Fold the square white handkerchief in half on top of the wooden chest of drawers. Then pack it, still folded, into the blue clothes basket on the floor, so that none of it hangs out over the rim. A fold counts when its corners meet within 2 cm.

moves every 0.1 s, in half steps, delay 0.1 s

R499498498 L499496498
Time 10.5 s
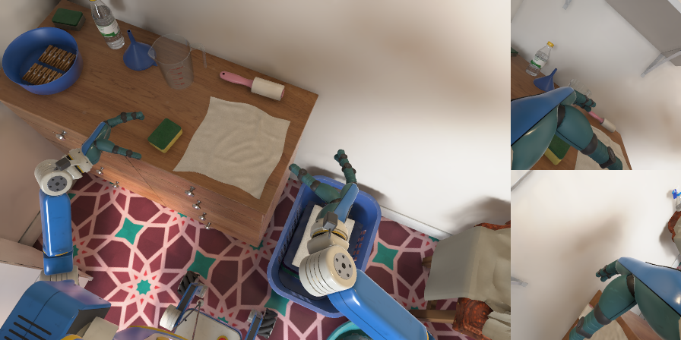C569 R538660318456516588587530538096t515488623i521606624m504606625e590682217 L430701353599512509509501400096t515512623i521394624m504394625e374752262

B501505500
B505517501
B510531501
B514543501
L484508509 B516550502
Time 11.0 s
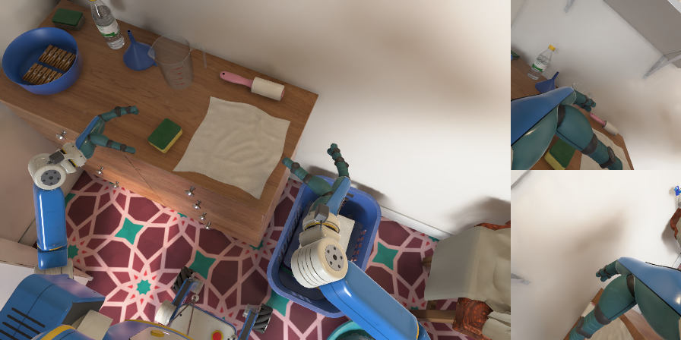C569 R532660324455516588587531539096t515488623i521606624m504606625e585682223 L424700358599513510509502400096t515512623i521394624m504394625e368752267

B515550502
B513542501
B510530501
B505515501
B507504500
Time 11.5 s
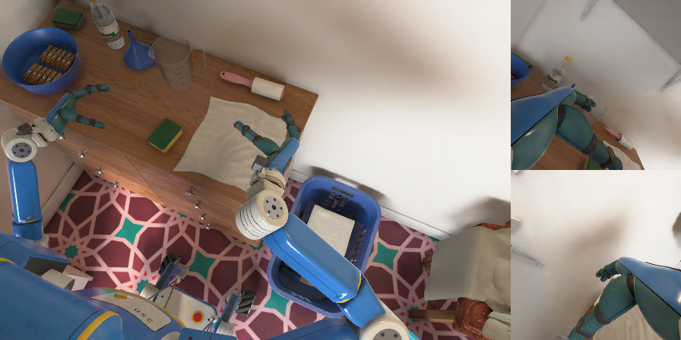C569 R509660342455517588587530539096t515488623i521606624m504606625e566682239 L402702375599511510510500400096t515512623i521394624m504394625e349752283

B518503500
B533507500
R499504513 B544511500
B550513500
B550513500
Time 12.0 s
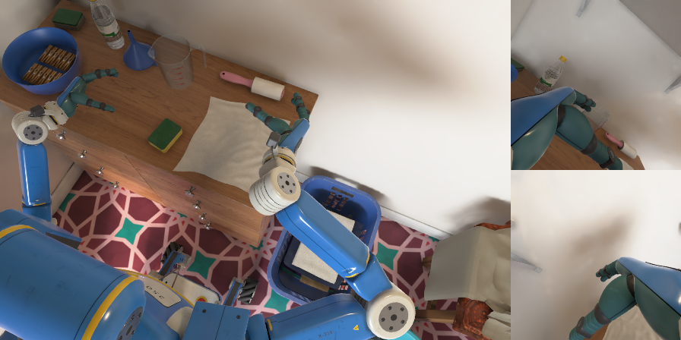C569 R516660353455516588587530539096t515488623i521606624m504606625e568682253 L407700386599513510510501401096t515512623i521394624m504394625e351752297

B545510499
B533507499
B518503500
hold
hold
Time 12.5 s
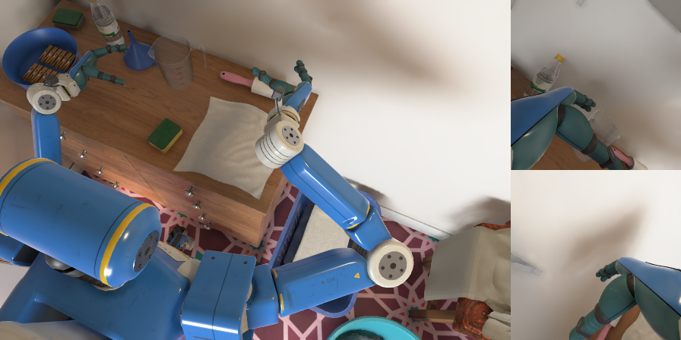C569 R518661376455517588587530539096t515488623i521606624m504606625e572682273 L410702409599512510510501400096t515512623i521394624m504394625e354752317

hold
hold
hold
hold
hold
